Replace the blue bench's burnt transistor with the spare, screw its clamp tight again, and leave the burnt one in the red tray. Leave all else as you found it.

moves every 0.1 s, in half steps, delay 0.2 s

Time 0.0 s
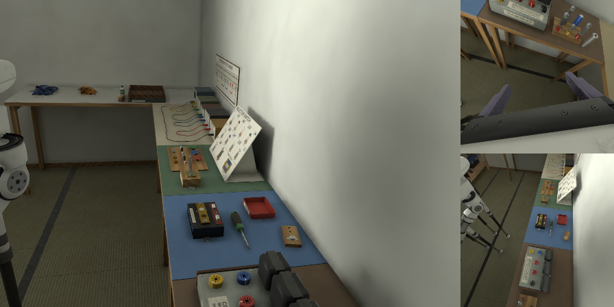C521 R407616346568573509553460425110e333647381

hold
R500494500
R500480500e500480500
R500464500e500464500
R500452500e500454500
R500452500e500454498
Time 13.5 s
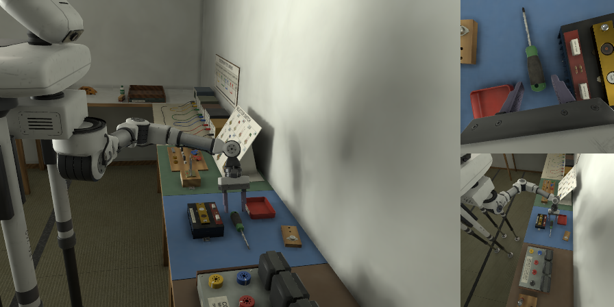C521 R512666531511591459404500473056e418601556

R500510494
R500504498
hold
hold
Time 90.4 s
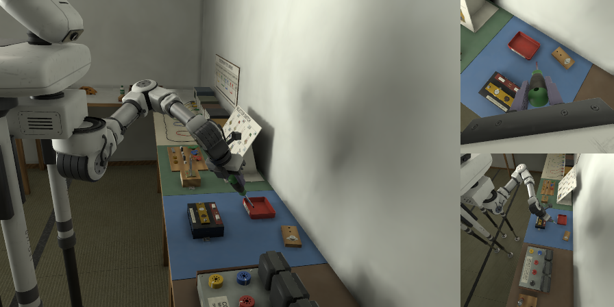C521 R515624503545577545579489440032e438565546

R510588492510508500500
R498568494
R480556487500500500500e520512491
R469558481e522512489
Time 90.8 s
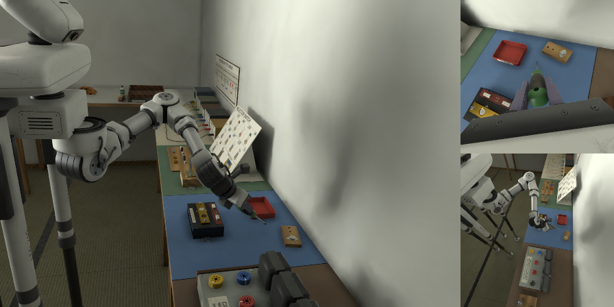C521 R520643499551571550570500429032e448575544

R465570473500500502507
R469582471
R477582475
R482572483
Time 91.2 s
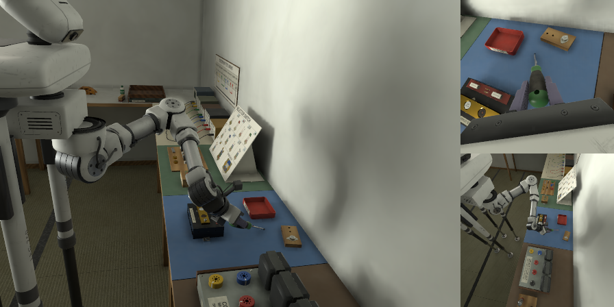C521 R514656495551570550570500429032e454581541

R490550490
R494532496
R498514498
hold
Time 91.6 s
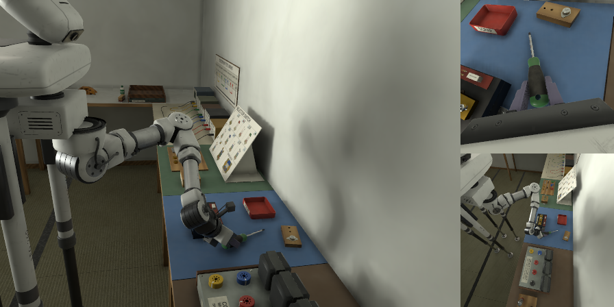C521 R511670492551570550570500429032e458590539

R500504502498500502500
hold
hold
R500500500500500500500
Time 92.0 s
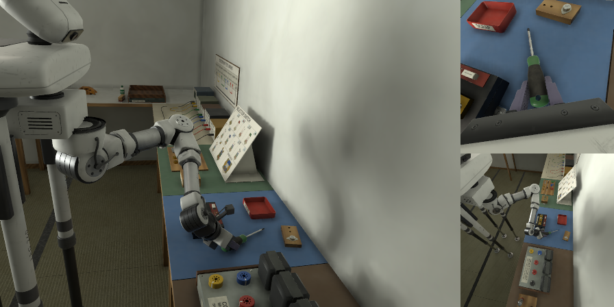C521 R511670492551570550570499429032e458590540

hold
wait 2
R500500500500500500514
hold
hold
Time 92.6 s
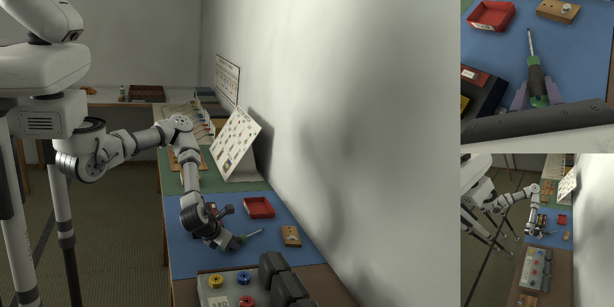C521 R511670492551570550570499429032e458590540

hold
hold
hold
hold
R500488502500500502500
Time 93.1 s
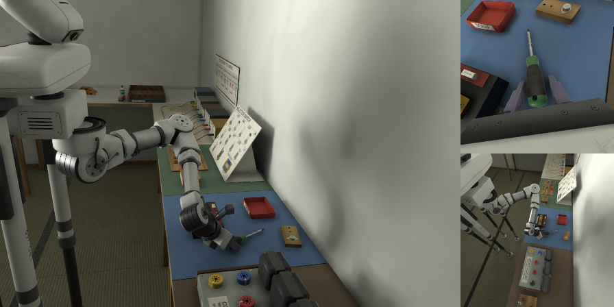C521 R511670492551570550570499429046e458590540

R500472502
R498450502500502502500
R494434504500508506500
R486434512498524516500
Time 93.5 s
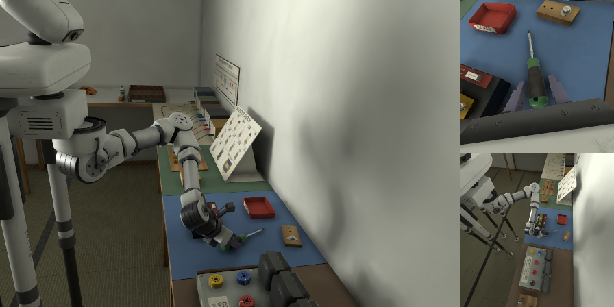C521 R511666492550571549570500429046e456586541

R473444521497544526500
R465462527495560530500
R461478529493568530500e353452544
R459488529493572524500e349472534
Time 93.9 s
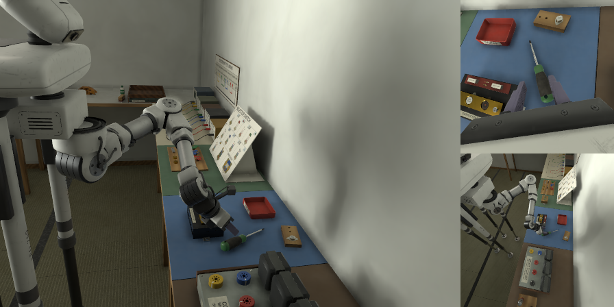C521 R507653495549579537552507415046e437570548

R459492529493574520500e359462516
R463494527494570512500e382454499
R467494523492562508500e404460491
R469496521492558504500e414496498
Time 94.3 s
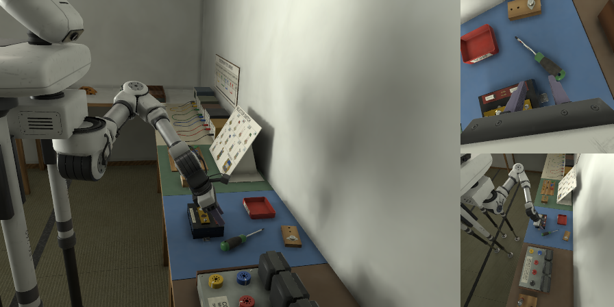C521 R497651501545589504495506400046e408562552

R471494523492558498500e410538507
R469492523492558496500e406588515
R467492523492560492500e412614512
R463494523490564488500e422612502
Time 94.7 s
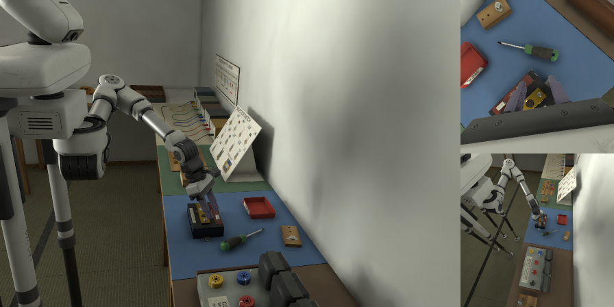C521 R491650505542589482460501408046e389569553

R467496523488558486500
R476502515490542488500
R486504508496526492500
hold
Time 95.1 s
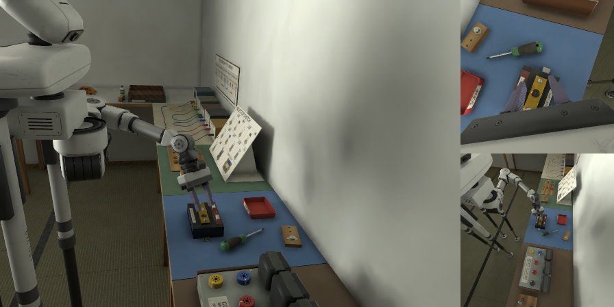C521 R484649510537583458426499433046e375589553

hold
hold
R504514496500500502480
R510528490
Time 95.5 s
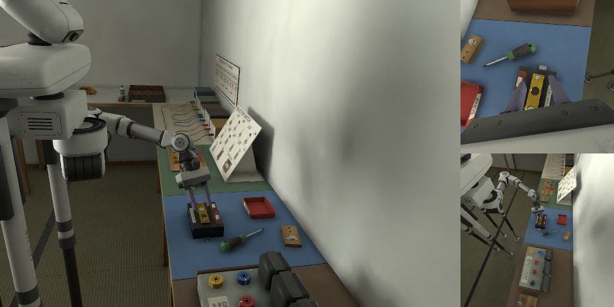C521 R483649510536582455421500439046e375590553

R515538482
R517538478
R513530482
R508520490
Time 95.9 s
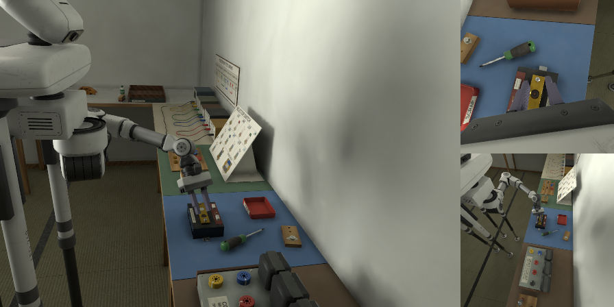C521 R485655508535582454421500439026e379593554

R504510496
hold
hold
hold
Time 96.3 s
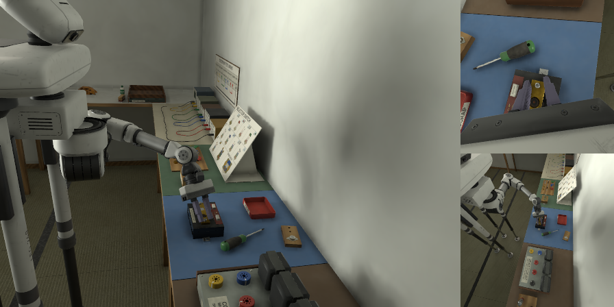C521 R487659506535582455421500439026e381594555

R500498498500502500474
hold
R500498498
hold
hold
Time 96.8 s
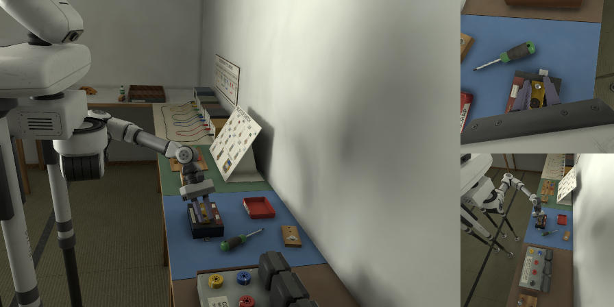C521 R487659506534582454420500439018e382594555

R498500500
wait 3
R500500500500498500500
R500498500500488500500
R500494502500478500500
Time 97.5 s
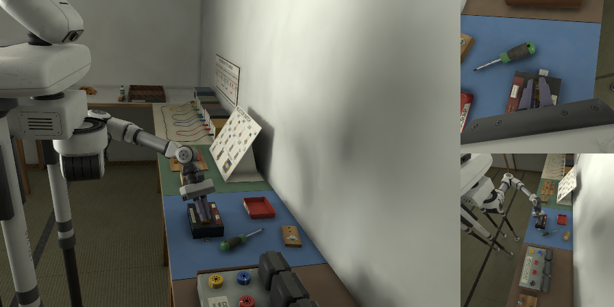C521 R487658506535582455421500438010e381594555

R500492502500474500500
R500488500500474500500
R502474498500482500500
R502462490
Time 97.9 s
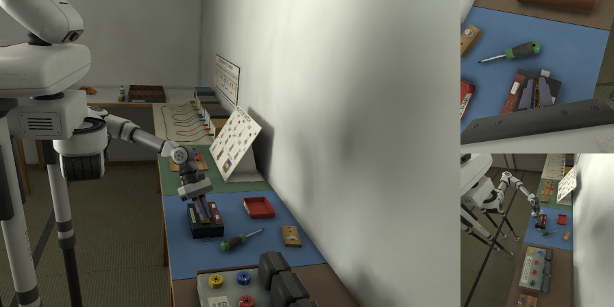C521 R487657506542582462433500426010e379589554

R509468462
R516482434
R520500413
R521516409
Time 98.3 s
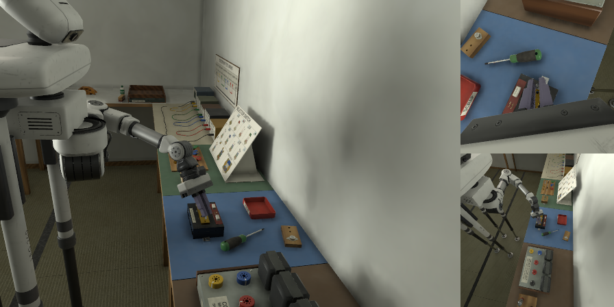C521 R489651498543582463435500424010e383584555

R516544430498500498500
R509568460
R504568484
R502550496
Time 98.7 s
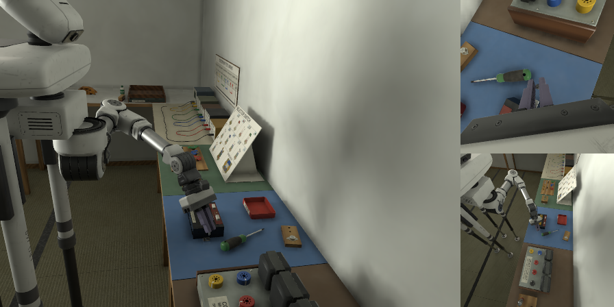C521 R492659484544582463435500424010e397588557

R500526500
hold
hold
hold
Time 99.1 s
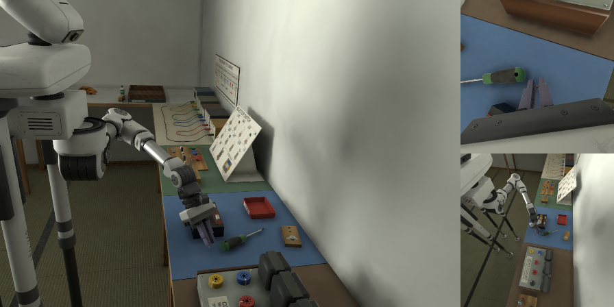C521 R493666483544582463435500424010e399593557

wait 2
R500504500
R500510500
R500512500
R500512500
R500512500
